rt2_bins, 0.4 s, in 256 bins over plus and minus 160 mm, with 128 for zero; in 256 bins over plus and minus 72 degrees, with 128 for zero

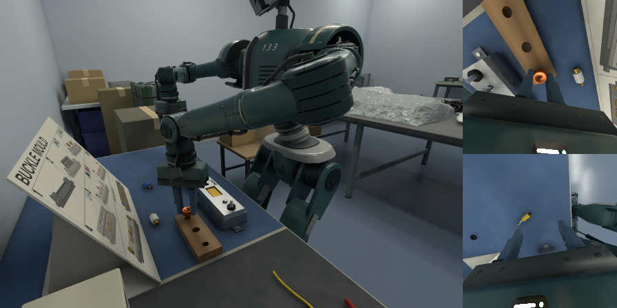R 328 -269 934, 0 0 -100, -100 1 0, 70. L 435 144 847, 0 0 -100, 77 -64 0, 24. Base. Camera 590 645 1188, -46 -81 -36, -86 50 -3

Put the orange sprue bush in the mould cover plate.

0 128 128 128 128 128 128 93 117 117 162 128 128 128 255 128 128 128
